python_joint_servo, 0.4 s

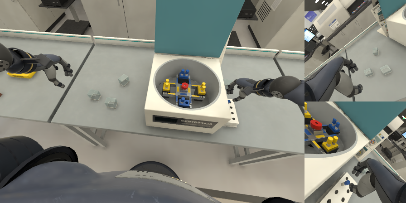R joints 93 64 -118 104 62 -32 37, 548 -295 140, 0 0 -100, 94 35 0, 28, tips 15 25 124, 24 69 125, 6 69 125, -10 40 66, -21 39 60. L joints 118 109 -111 135 65 -70 38, 380 420 279, 0 0 -100, -99 -15 0, 44, tips 15 -17 124, 24 -76 126, 7 -76 125, -10 -40 66, -21 -39 59. Torso joints 747. Base. Camera 117 14 663, 51 11 -85, 21 -98 0
right.servo_j([1.630, 1.120, -2.064, 1.819, 1.084, -0.563, 0.637])
right.gripper.move(0.028)
right.move_thumb(0.015, 0.025, 0.124)
right.move_index(0.024, 0.069, 0.125)
right.move_middle(0.006, 0.069, 0.125)
right.move_ring(-0.010, 0.040, 0.066)
right.move_little(-0.021, 0.039, 0.060)
left.servo_j([2.057, 1.900, -1.934, 2.362, 1.140, -1.227, 0.670])
left.gripper.move(0.044)
left.move_thumb(0.015, -0.017, 0.124)
left.move_index(0.024, -0.076, 0.126)
left.move_middle(0.007, -0.076, 0.125)
left.move_ring(-0.010, -0.040, 0.066)
left.move_little(-0.021, -0.039, 0.059)
torso.move(0.747)
base.move(0.000, 0.000, 0.000)

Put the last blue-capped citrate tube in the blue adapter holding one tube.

right.servo_j([1.538, 1.106, -2.053, 1.794, 0.959, -0.521, 0.727])
right.move_thumb(0.015, 0.026, 0.124)
right.move_index(0.023, 0.069, 0.125)
right.move_little(-0.021, 0.039, 0.059)
left.gripper.move(0.043)
left.move_middle(0.007, -0.075, 0.125)
